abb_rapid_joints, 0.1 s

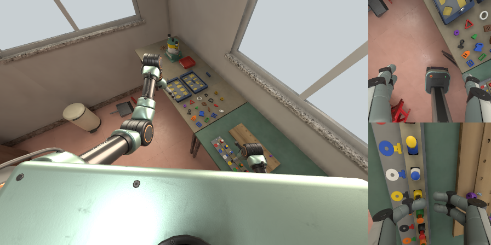R joints -22 15 102 5 -74 60, 312 -347 45, 10 -14 -98, 57 -81 18, 11, tips 0 -14 129, 12 14 130, -12 14 130. L joints 38 -9 70 -8 -108 93, 598 165 262, 0 0 -100, 0 -100 0, 126, tips 0 75 145, 12 -74 147, -12 -74 147. Torso joints 890. Base. Camera 117 2 853, 47 2 -88, 5 -100 0
T_ROB_R: MoveAbsJ [-22.1,15.2,102.1,5.3,-74.3,60.2], vmax, fine, tool0;
T_ROB_R: g_MoveTo 10.8;
T_ROB_R: Set_thumb [0.0,-14.2,128.6];
T_ROB_R: Set_index [11.5,13.7,130.4];
T_ROB_R: Set_middle [-11.5,13.7,130.3];
T_ROB_L: MoveAbsJ [37.8,-9.1,70.0,-7.6,-108.0,93.3], vmax, fine, tool0;
T_ROB_L: g_MoveTo 126.1;
T_ROB_L: Set_thumb [0.0,75.1,145.4];
T_ROB_L: Set_index [11.5,-74.1,146.5];
T_ROB_L: Set_middle [-11.5,-74.1,146.5];
Set_torso [890.3];
Set_base [0.0,0.0,0.0];

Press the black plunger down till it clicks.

T_ROB_R: MoveAbsJ [-22.0,14.8,100.6,5.0,-72.9,59.9], vmax, fine, tool0;
T_ROB_R: g_MoveTo 11.6;
T_ROB_R: Set_thumb [0.0,-14.9,129.5];
T_ROB_R: Set_index [11.5,14.4,130.8];
T_ROB_R: Set_middle [-11.5,14.5,130.7];
T_ROB_L: MoveAbsJ [38.0,-9.1,69.6,-7.6,-107.8,93.3], vmax, fine, tool0;
